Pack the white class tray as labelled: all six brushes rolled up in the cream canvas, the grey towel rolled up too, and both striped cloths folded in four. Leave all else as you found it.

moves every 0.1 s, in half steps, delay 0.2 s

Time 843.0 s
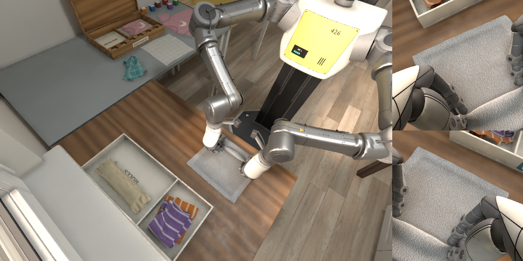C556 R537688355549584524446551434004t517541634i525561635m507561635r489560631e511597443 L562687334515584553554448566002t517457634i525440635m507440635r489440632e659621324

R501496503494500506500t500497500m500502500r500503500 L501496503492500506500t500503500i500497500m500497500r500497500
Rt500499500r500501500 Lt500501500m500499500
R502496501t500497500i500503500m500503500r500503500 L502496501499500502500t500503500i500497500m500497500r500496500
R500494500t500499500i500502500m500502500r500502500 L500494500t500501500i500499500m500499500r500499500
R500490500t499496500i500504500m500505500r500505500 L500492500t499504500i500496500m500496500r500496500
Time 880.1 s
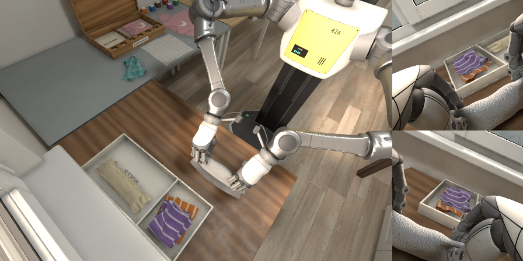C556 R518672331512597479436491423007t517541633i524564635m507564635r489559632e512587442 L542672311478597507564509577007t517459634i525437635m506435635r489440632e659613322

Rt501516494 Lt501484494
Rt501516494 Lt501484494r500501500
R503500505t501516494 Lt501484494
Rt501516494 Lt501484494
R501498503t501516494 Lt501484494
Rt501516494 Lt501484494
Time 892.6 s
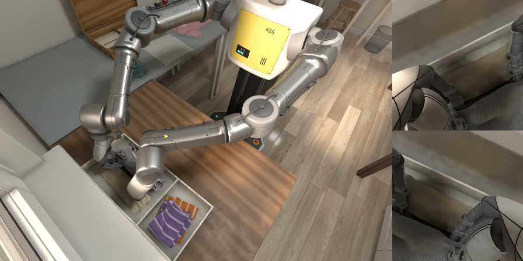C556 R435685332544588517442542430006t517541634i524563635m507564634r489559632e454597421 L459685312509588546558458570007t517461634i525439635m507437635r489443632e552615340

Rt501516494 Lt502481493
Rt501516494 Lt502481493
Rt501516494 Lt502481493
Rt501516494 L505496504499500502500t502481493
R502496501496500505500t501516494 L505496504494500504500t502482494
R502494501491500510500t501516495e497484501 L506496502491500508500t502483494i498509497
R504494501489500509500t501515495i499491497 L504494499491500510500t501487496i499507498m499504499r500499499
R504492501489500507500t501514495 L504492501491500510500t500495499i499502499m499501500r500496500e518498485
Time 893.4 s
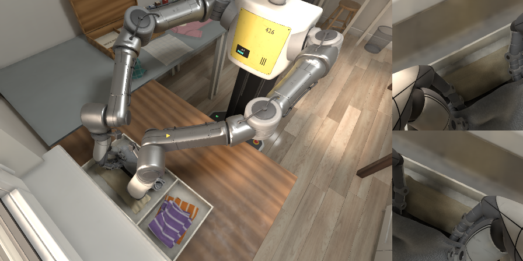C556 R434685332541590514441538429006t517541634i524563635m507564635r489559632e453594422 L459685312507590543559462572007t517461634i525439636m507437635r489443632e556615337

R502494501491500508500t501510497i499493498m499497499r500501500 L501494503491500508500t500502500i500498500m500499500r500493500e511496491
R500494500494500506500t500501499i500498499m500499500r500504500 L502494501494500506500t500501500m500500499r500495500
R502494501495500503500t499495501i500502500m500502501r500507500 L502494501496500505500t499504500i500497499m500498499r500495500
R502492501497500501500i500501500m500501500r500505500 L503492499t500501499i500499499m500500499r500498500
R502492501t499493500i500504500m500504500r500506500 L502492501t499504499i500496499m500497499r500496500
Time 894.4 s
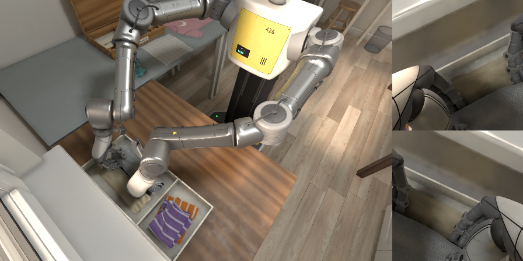C556 R433682330537593509439531427021t515532634i525569635m507569635r489569632e452590424 L458682310502592538560469573023t515470634i525430636m506431636r489430632e559612334

R505484504499500502500t499497500i500504500m500504500r500504500 L504486501497500501500t500503500i500496500m500496500r500496500
R504482506494500506500t500499500i500501500m500501500r500501500 L506484506492500506500t500501500i500499500m500499500r500499500
R508480507486500512500t499496500i500504500m500504500r500504500 L510482509486500510500t499504500i500496500m500495500r500496500
R509478511482500515500t500499500i500501500m500501500r500501500 L513480511485500514500t500501500i500499500m500499500r500499500
R512476514482500515500t499496500i500504500m500504500r500504500e493462523 L513476513482500515500t499504500i500496500m500496500r500496500
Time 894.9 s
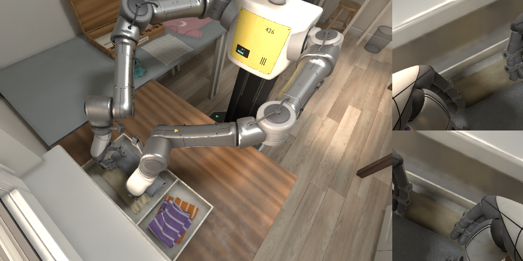C556 R433678331533594505438525426028t515529634i525573635m507572635r489573632e451584427 L458679311499594533561475575031t515473634i525426636m506426635r489425632e563610330

R513476517483500513500t500499500i500501500m500501500r500501500e483480534 L514476515482500515500t500501500i500499500m500499500r500499500
R516472522484500512500t499496500i500504500m500504500r500504500 L517470518485502514500t499504500i500496500m500496500r500496500
R516466528484500512500t500499500i500501500m500501500r500501500 L523464520486502512500t500501500i500499500m500499500r500499500e538488479
R520458536486500512500t499496500i500504500m500504500r500504500 L532456523486500510500t499504500i500496500m500496500r500496500e543480478
R522454543488500511500t500499500i500501500m500501500r500500499 L540452526486500510500t500501500i500499500m500499500r500499500
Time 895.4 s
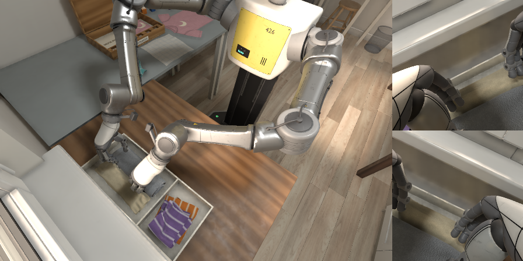C556 R436671335520598490436505423036t514525634i525577636m507577636r489578632e445576439 L462671314486597517564495577040t514477634i525421636m506421636r489420632e575608323

R523456547488500511500t499496500i500503500m500504500r500503500 L545454529489500509500t499504500i500496500m500496500r500496500
R521460551488500511500t500499500i500501500m500501500r500501500 L548462528489500509500t500501500i500499500m500499500r500500499
R520468555491500510500t499496500i500503500m500504500r500504500 L550468529489500507500t499504500i500496500m500496500r500497500
R519472557491500510500t500499500i500501500m500500499r500501500e486498556 L552474529490500505500t500501500i500499500m500499500r500499500
R520476563493500508500t499497500i500504500m500503500r500504500 L556478529490500505500t499504500i500496500m500496500r500496500
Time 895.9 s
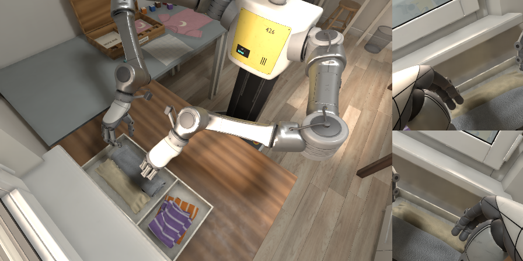C556 R441660347509597479436489424043t514521634i525580636m507581636r489581631e438576458 L473660321477597505563511577047t513480634i525418636m506418636r489418631e588605317

R522480570493500508500t500499500i500501500m500501500r500501500 L562482529490500505500t500501500i500499500m500499500r500499500e546492488
R522482574493500508500t499496500i500504500m500504501r500504500 L568482530490500505500t499504500i500496500m500497500r500496500
R520484580493500508500t500499500i500500499m500501500r500501500 L572484532491500503500t500501500i500499500m500500499r500499500
R520488586496500507500t499497500i500503500m500503500r500503500 L576488531491500501500t499504500i500496500m500496500r500496500
R519492584498500508500t499494499i500506500m500506499r500506500e501502570 L573492528493500502500t499506500i500494500m500493500r500494500
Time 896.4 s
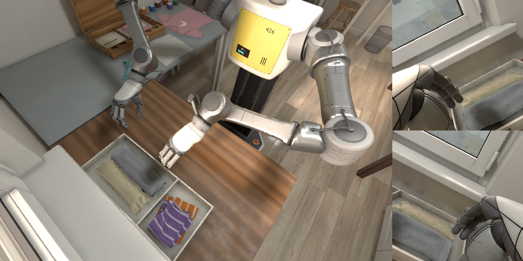C556 R446654366500596471438477425050t513518634i525584635m507584636r489585631e435577478 L490654329471596495562523575054t513484634i525414636m507414635r489413631e602604313

R513496552499500504500t499491500i500510501m500509500r500509500e502500540 L547496517496500501500t498509500i500491500m500490500r500491500
R505500518t498490500i500511500m500511500r500510500e501500511 Lt498511500i500490500m500490500r500490500
Rt498489500i500510500m500511500r500511500 L503504499t499509500i500491500m500492500r500491500
Ri500507500m500508500 Lm500495500
Ri500504500
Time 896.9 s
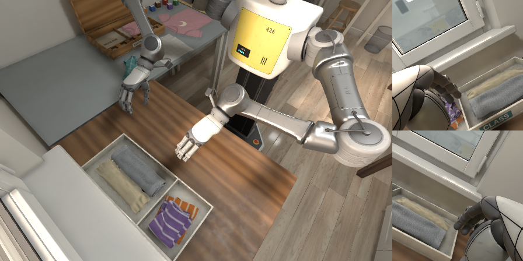C556 R449653377497595469438474426075t511506634i525597636m507597635r488597632e435577488 L499654333470595491561526574080t511497634i525401636m507401635r488401632e608604313

hold
R503498503
R501498503
R501498503
hold
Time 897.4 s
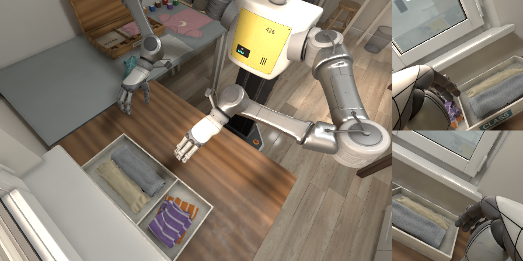C556 R449653378497595469438474425084t510501634i525601636m507601635r488601632e435577488 L500654333470595491562526574084t510499634i525399636m507399635r488398632e608604313

hold
hold
hold
hold
hold
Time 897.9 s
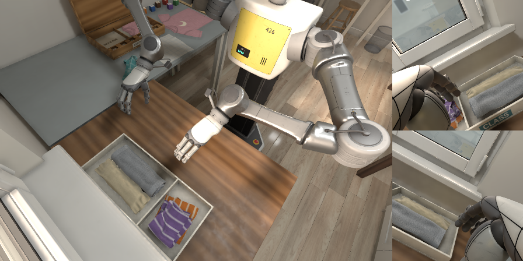C556 R449653378498595469438474425084t510501634i525601636m507601635r488601632e435577488 L500654333470595491562526574084t510499634i525399636m507399635r488398632e608604313

hold
hold
hold
hold
hold
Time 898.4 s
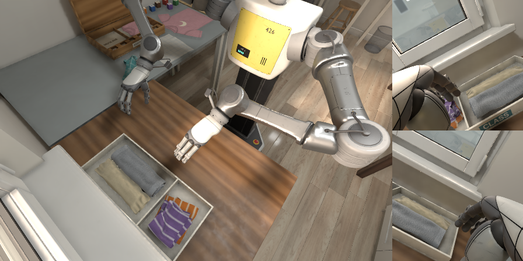C556 R449653378498595469438474425084t510501634i525601636m507601635r488601632e435577488 L500654333470595491562526574084t510499634i525399636m507399635r488398632e608604313

done
